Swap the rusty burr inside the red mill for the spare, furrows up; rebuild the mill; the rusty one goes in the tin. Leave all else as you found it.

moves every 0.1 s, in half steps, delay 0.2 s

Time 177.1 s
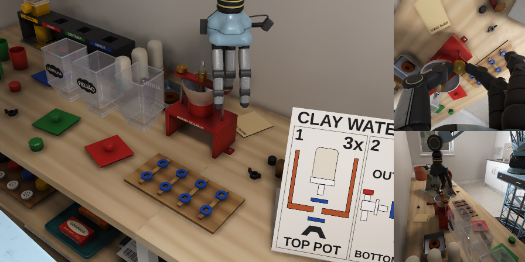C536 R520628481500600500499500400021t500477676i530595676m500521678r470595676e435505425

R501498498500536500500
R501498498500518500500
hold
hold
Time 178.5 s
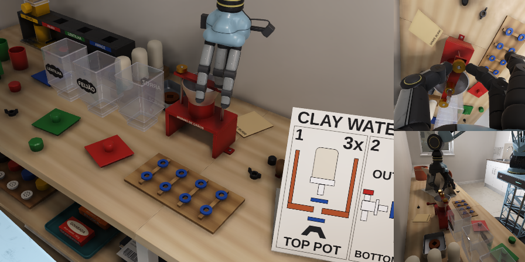C536 R520628481500600500466500406026t500473676i530595676m500523678r470595676e432506426

R522456495500478500500t500493500i500516489r500516489
R544470489500458500500i500511491r500513490
R554488487499436502500i500509493r500509493
R551500488499422502500i500506495r500506495
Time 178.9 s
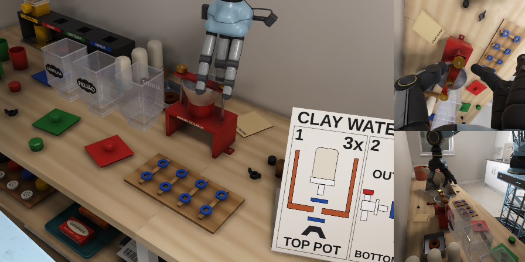C536 R523620481500600500476500403050t500462676i530617663m500536678r470617663e435504424

R550506487500414500500
R548512487502410501500
R547514488502410501500
R544518489502410501500
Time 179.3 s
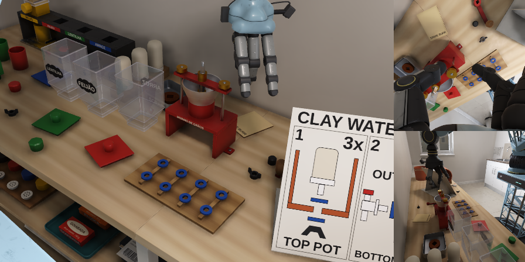C536 R532620478500600499524499403051t500461676i530624658m500536678r470624657e444503421

R544520491500410500500
R542520490501410498500
R543522489502410501500
R540524490502410501500e551512484
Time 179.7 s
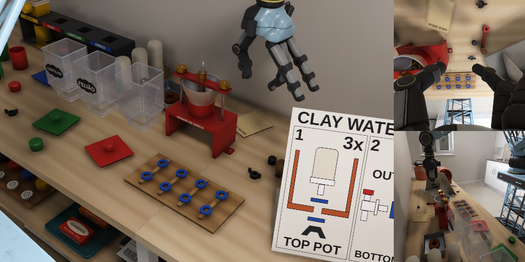C536 R543624476500600499583500444051t500461676i530624657m500536678r470624657e459504416

R542528490502410501500
R537530491500410500500
R537530491500410500500
R537532491502410501500
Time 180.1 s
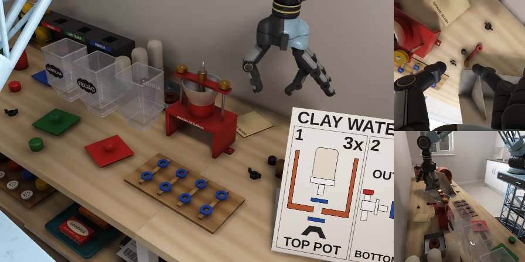C536 R550629474500600500600500498051t500461676i530624657m500536678r470625657e467507414

R536534492502410501500
R535536490502408501500
R533540491500406500500
R532540493502406501500
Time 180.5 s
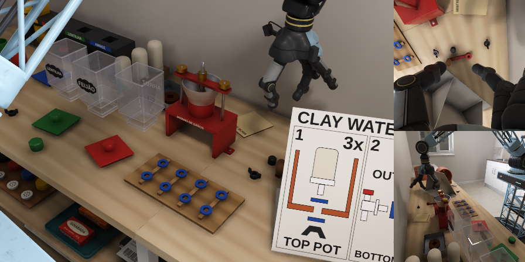C536 R559636472500600500576500565051t500461676i530624657m500536678r470625657e482512409

R527542495502406501500
R525544494502406501500
R524546496501404498500
R522548495501404498500
